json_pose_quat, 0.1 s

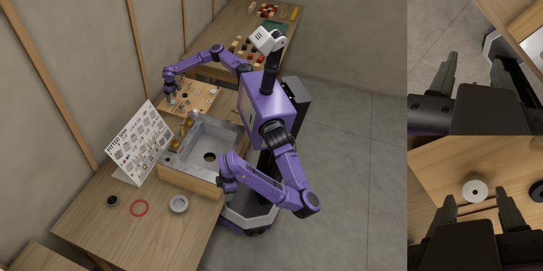R 477 -514 84, 0 0 -100, -67 -74 0, 59. L 340 399 327, 0 0 -100, 0 -100 0, 51. Base. Camera 540 917 1323, -13 -64 -76, -98 20 0
{"right": {"position": [0.477, -0.514, 0.084], "rotation": [0.000, 0.933, -0.360, -0.002], "gripper": 0.059}, "left": {"position": [0.340, 0.399, 0.327], "rotation": [0.000, 1.000, 0.000, 0.001], "gripper": 0.051}, "base": [0.000, 0.000, 0.000]}

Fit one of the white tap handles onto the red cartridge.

{"right": {"position": [0.478, -0.513, 0.064]}}
